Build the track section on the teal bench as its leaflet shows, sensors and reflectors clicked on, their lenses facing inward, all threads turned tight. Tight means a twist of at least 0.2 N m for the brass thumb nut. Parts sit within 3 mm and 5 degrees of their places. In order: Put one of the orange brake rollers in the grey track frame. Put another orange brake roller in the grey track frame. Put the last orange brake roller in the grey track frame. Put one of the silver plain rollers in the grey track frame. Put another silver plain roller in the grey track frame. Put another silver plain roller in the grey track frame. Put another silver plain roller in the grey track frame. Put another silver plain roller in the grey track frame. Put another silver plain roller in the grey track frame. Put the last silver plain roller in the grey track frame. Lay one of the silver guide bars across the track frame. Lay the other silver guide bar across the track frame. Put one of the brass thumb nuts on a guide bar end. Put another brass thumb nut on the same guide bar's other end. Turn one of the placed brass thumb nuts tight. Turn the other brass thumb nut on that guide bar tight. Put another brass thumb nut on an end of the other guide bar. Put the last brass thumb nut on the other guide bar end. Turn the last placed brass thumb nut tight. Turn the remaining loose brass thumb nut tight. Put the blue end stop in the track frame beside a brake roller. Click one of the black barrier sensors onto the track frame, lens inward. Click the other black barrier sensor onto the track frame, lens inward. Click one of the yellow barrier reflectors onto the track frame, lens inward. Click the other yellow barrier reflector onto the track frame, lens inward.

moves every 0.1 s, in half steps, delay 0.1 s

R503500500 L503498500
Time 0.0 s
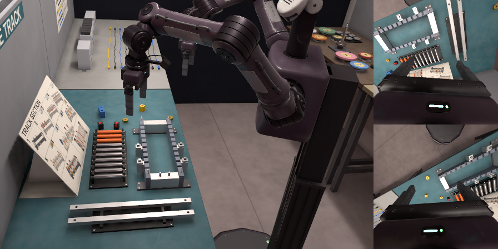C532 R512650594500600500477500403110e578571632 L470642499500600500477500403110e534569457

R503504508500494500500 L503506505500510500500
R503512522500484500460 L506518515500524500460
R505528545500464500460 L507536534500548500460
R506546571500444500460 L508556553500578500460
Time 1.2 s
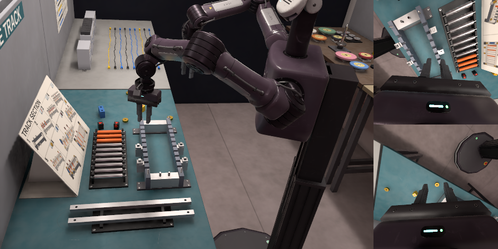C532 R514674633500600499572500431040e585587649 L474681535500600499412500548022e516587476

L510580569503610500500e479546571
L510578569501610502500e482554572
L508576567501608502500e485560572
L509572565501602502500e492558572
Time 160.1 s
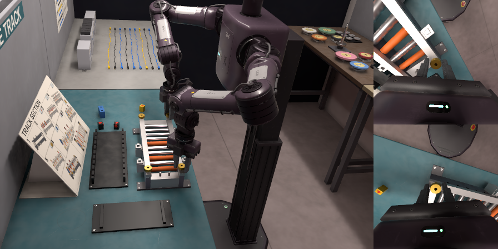C532 R495706590500600500551500414033e479610656 L510707501500600500586500450033e553606450

R501500502500452500500 L501500502500450500500
R501500502500402500500e497482495 L501498502500402500500e492498503
R501498502500386500500 L502498503500384500500
R501498502498386501500e497476492 L502498503500384500500
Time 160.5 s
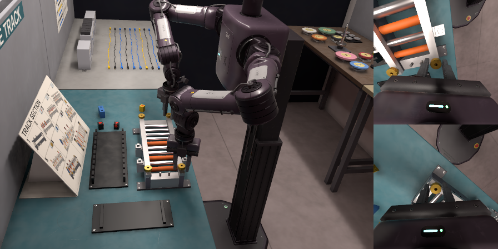C532 R495706590500600500590500456033e479607655 L510707502500600500600500506033e552606450

R502498503500384500500 L504500502500384500500
R502498503500384500500 L501498502500382500500
R501498502500386500500e498476487 L501498502500382500500e496500501
R502500503500386500500 L501498502498384501500
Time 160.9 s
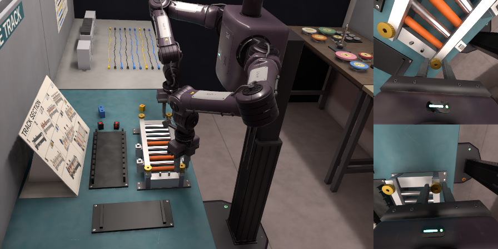C532 R495706590500600500595500532033e478603654 L510707502500600500566500575033e553607450

R501500502498384501500 L501498502498384501500
R501498502498384501500e500474483 L502498503501382502500
R504498502501386502500 L502498503501382502500
R504498502500386500500 L503500500500384500500
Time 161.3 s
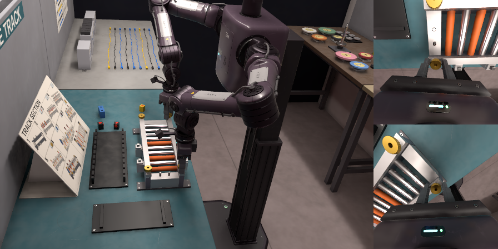C532 R495706590500600500536500593033e478598651 L510706502499600500483500598033e554608450

R501500502500386500500e501474487 L503500500500384500500e497500502
R500500503498386501500 L502498503500384500500
R501498502498384501500e501494494 L501498504500384500500
R502498503500384500500 L502498503500384500500
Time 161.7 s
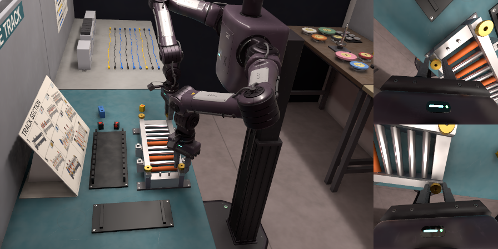C532 R495706590500600500451500587033e478592647 L510707501499600500413500549033e554608450

R502500503500386500500e500504500 L501498502500382500500
R501500502500386500500e500504503 L501498502500382500500
R501498502500386500500e500502500 L501498502500384500500
R501498502498384501500e501500502 L501498502500384500500
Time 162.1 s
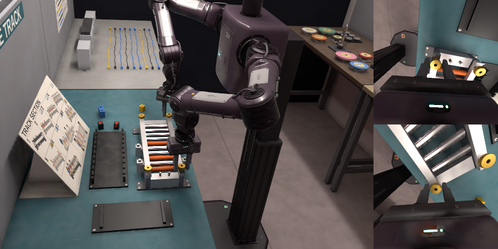C532 R495706590500600500402500518033e478592647 L510706501500600500407499462033e554609450

R502500503498384501500 L504500502500382500500
R502500503501386502500e500504503 L502498503500382500500e498500501
R501498502501386502500 L501498502501384502500
R501500502500392500486 L500498503500390500485
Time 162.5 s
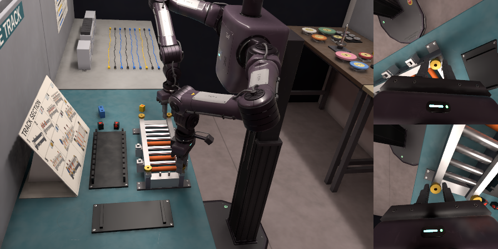C532 R495706590500600500431500428033e478592647 L510707501499600500483500402033e555610450

R501498502500424500500 L502498503500424500500
R501498502500460500500 L502500503500460500500
R502500503500484500500 L501498502500484500500
R501500502
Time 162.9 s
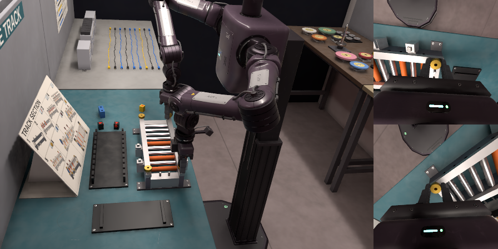C532 R495706590500600500463500407026e478589645 L510707502500600500521500402026e555611450

hold
hold
R501500502500500500490 L501498502500500500490
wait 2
R501500502500550500500 L501498502500550500500e496492498
R501500502500598500500 L501498502500600500500
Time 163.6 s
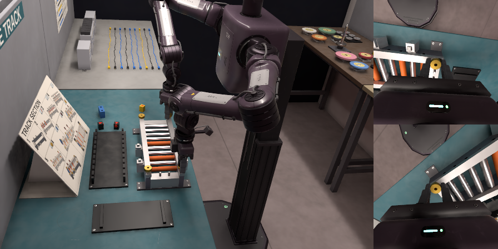C532 R495706591500600500450500414026e478590646 L510707502500600500506500400026e555610450

R501500502498614501500 L501498502500616500500
R501500502498616501500 L501498502500616500500
R501500502499614498500e500524517 L501498502498616501500e493496500
R501500502498614501500 L501498502498616501500
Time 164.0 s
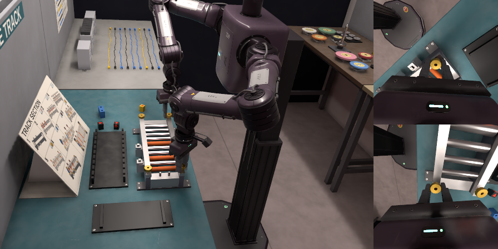C532 R495706591500600500404500473026e478595649 L510707502500600500434500425026e555610450

R500500500498616501500 L501498502500618500500
R500500500500614500500 L501498502500618500500e494494502
R500500500500614500500 L501498502498616501500
R500500500498616501500e502522513 L501498502498616501500
